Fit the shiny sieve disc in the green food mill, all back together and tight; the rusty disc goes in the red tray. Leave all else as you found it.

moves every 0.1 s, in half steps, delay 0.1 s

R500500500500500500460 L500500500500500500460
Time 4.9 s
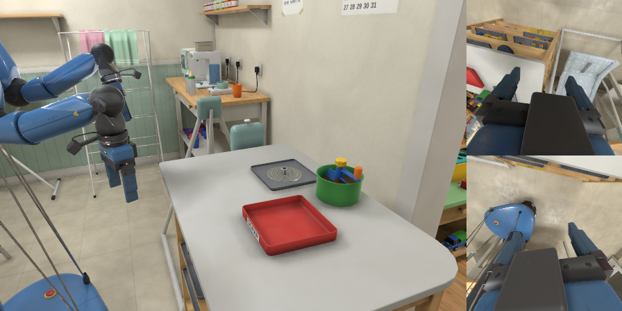C523 R427597423500600500566500425094e349554431 L402578519526596487472521594094e313550516

R510494513500510500460 L513494506497484497460
R525484533503524499460 L530482515490462493460
R542474553503538497500 L544476524484446491500
R556468568504548495500 L551476524483440488460
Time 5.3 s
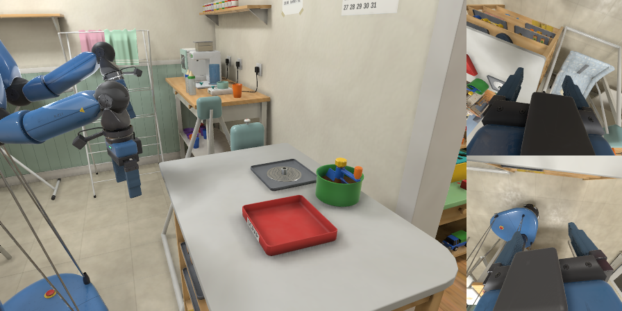C523 R432594430501600501552500415080e354554430 L408574522533593488451528583067e315549517

R562462577506554496463 L551474524481440488460
R563462580508556497500 L548474525477440488469
R562462577508556497500 L549474523475442487500
R562462577508556497500 L549472523474442484500
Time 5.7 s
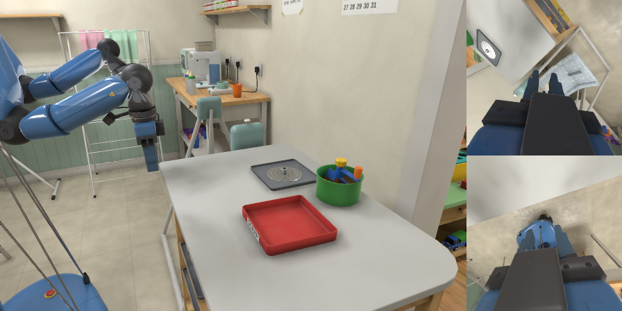C523 R444587445504600503518502402043e364554431 L417570527545589491426543552021e318548518

R560460578510558498500 L549472523471444485500
R559460580510558498500 L548472525470446485500
R557458579512560498500 L548472525468446484500
R555458580511562500500 L549474523465446485500
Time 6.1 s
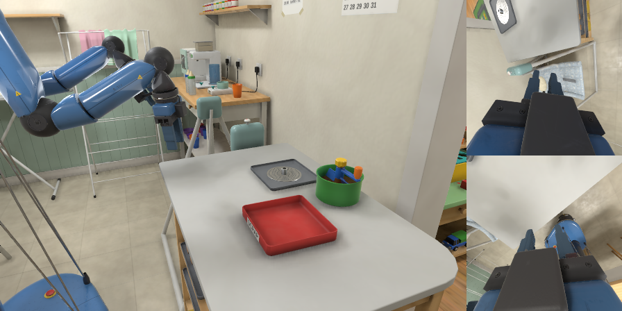C523 R457579462508599507475508404043e379551437 L428564532558581494419558508021e321546519

R552456581513566501500 L549472523463448484500
R548454584513568499500 L549472523463450484500
R544452584515570500500 L547472523461452483500
R539450582517572501500 L546470524458454482500
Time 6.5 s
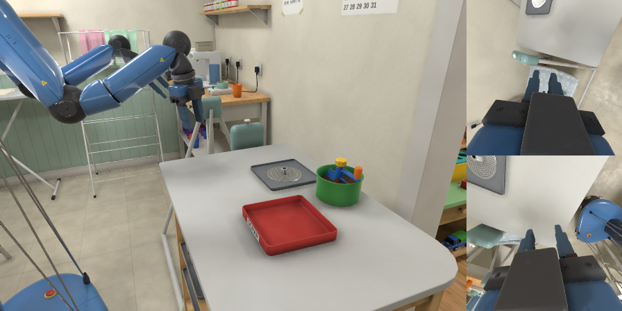C523 R470568483513599511427517434043e395543448 L441557538570571498436562455021e326543522

R532448582516574503500 L546472524456456481500
R526448581518574503500 L548470525456458481500
R521450577518572503500 L547472523453460482500
R516450574520572504500 L547470523451460481500
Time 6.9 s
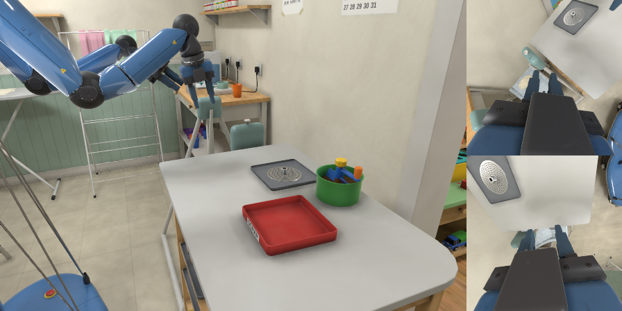C523 R475558499517597515404520478043e402538455 L450552543579561499461550423021e329541523

R514450574519572506500 L544472524451462481500
R514450574521572507500 L546470524451464481500
R513454566519564506500 L544472524450468480500
R510464552517550505500 L541472520452472479500
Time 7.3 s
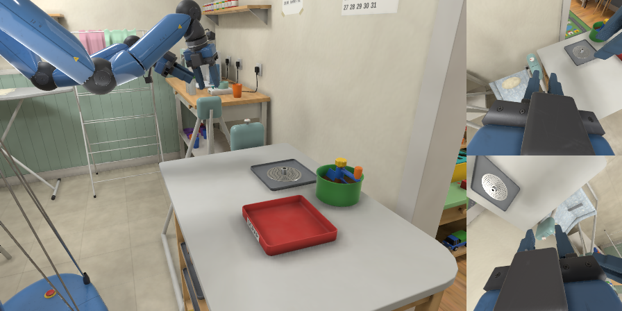C523 R478547515521596519407514533043e407530464 L460545548587549502491520402021e334538525

R505478533512532503500 L529482515467480486500
R503490512 L513492506485490494500
hold
R499498497500500500500
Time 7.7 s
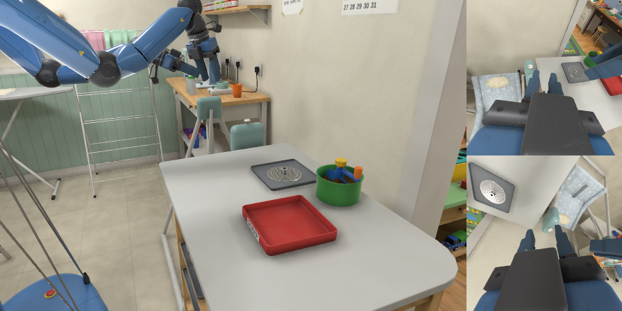C523 R480543521523595520415509552043e409526468 L466543551591542504504499400021e337536527

hold
hold
B501498500
B502491499
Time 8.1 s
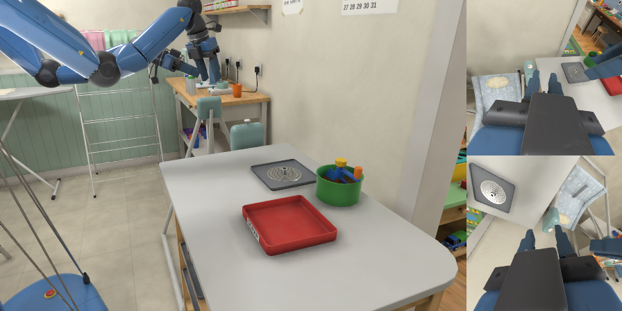C523 R480543521523595520415510552043e409526468 L466542551591542504504500400021e338536527

B504482498
L504500495 B507474497
B510466497
B511459496
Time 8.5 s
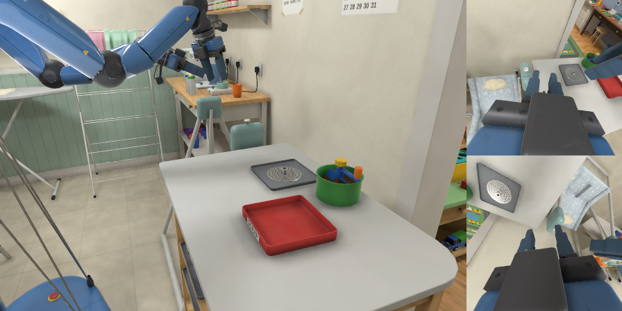C523 R489543514524595520415510552043e419526461 L475542543591542503503500400021e347536520

B512452495
B514446494
B516442494
B517438494
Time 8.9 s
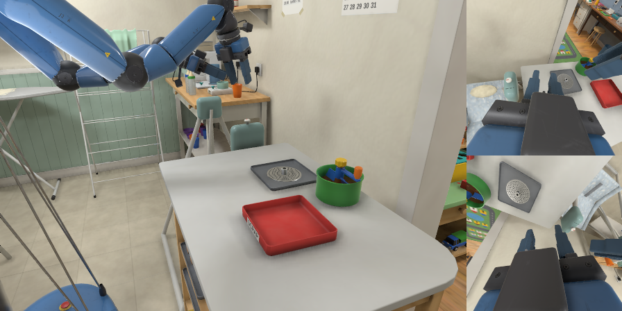C523 R507543499524595520416510554043e433526450 L494542529591542502502500400021e362536510

B517435494
B517434494
B517434493
B517434493
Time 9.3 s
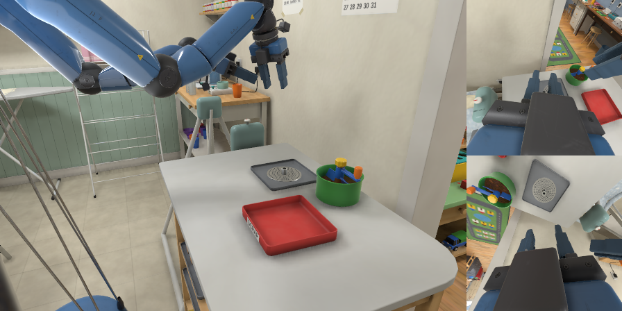C523 R533543478524595519417509555043e457526431 L520543509591542500500500400021e387536493

B517436493
B516439494
B515444494
B514449495
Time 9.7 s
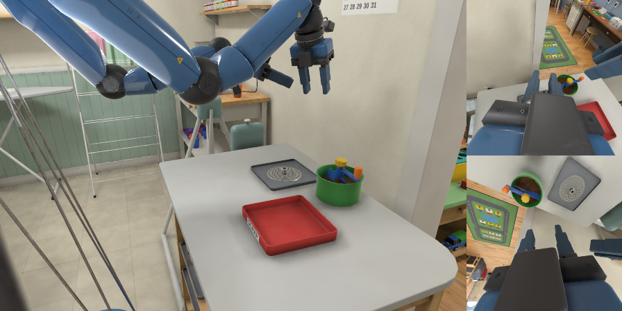C523 R557543457524595519418509557043e481526412 L545543488591542498498500400021e412536474

B512455496
B510462496
R494496504 B508470497
B506477498
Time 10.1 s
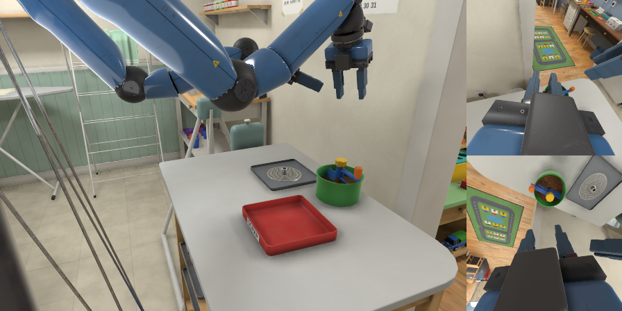C523 R573544443524595519419509558043e497526398 L562543474591542497497500400021e430536461

B503486499
hold
hold
hold
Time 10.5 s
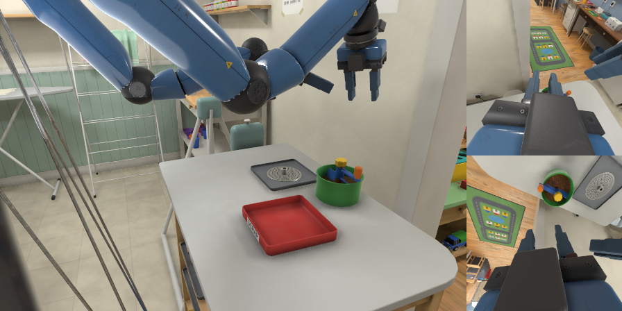C523 R577543439524595519419509558043e503526393 L566543470591542497497500400021e435536457

hold
hold
hold
hold
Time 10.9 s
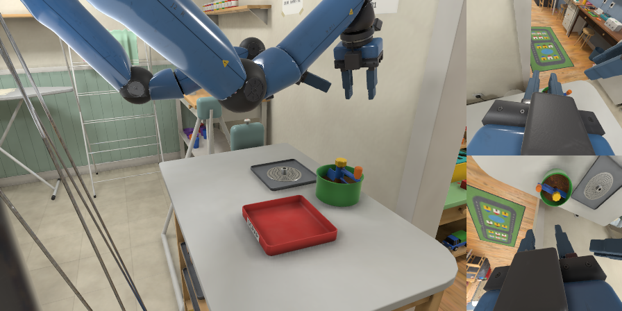C523 R576543440525595518419510558043e502526393 L565542471591542497497500400021e435536457

R500506500e500508500 L500506500e500508500
R497520501e500522500 L497520501e500522500
R497534503e500536500 L497534503e500536500
R499544502e498544499 L499546502e498542499
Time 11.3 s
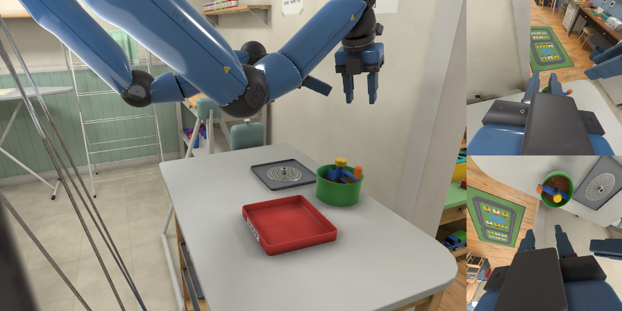C523 R577547440525595519419509558043e502528393 L565546471591542497497500400021e435538457

R500554500e496546498 L500554500e498544499
R501550498e496544498 L501548498e498542499
R501540498e500540500 L501540498e500540500
R498536499e502540501 L498536499e500540500
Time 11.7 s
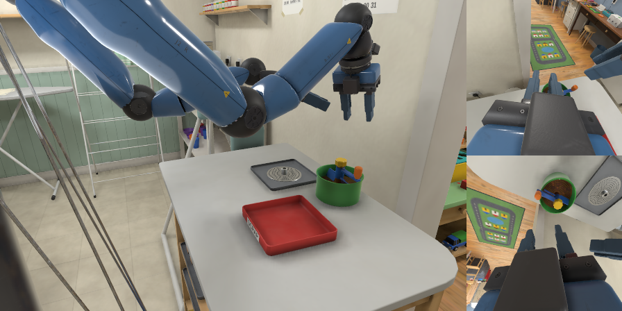C523 R577557440524595519419509558043e502538393 L565557471591542497497500400021e435547457

R498538499e500540500 L498538499e500540500
R498538499e500540500 L498538499e500540500
R500540500e500540500 L500540500e500540500
R500538500e500540500 L500538500e500540500
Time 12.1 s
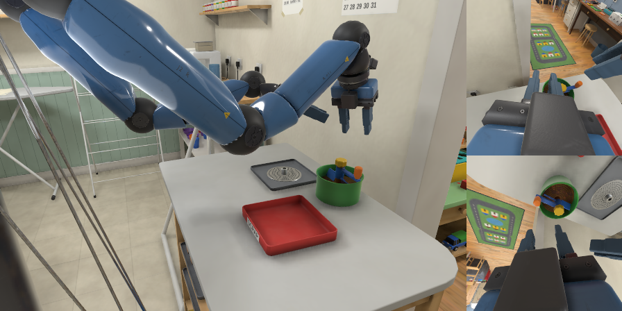C523 R577567440525595519419509558043e502549393 L565567471591542497497500400021e435558457

R500536500e502538501 L500536500e502540501
R500526500e504536502 L500526500e502538501
R498514499e504522502 L500512500e502524501
hold
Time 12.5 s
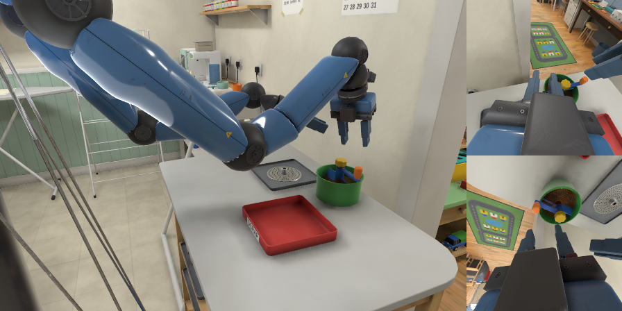C523 R577573440524595519419509558043e502555393 L565572471591542497497500400021e435565457

hold
hold
R500500500 L498502499
hold
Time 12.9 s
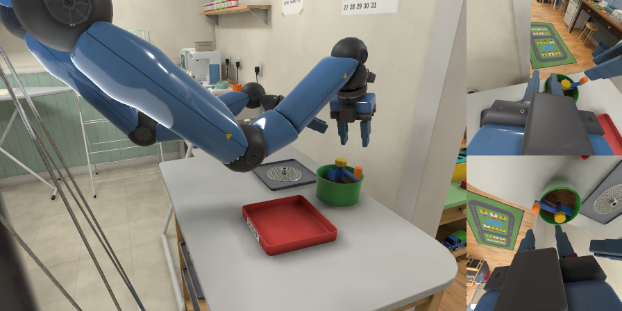C523 R576573440525595519419509558043e502556393 L565572471591542497497500400021e435566457

R497514512495498507500 L506514496500498500500
R491532525487494516500 L515532491500496500500
R487544536480490522500 L523550486500496500500
R487550540479488524500 L528560486500494500500
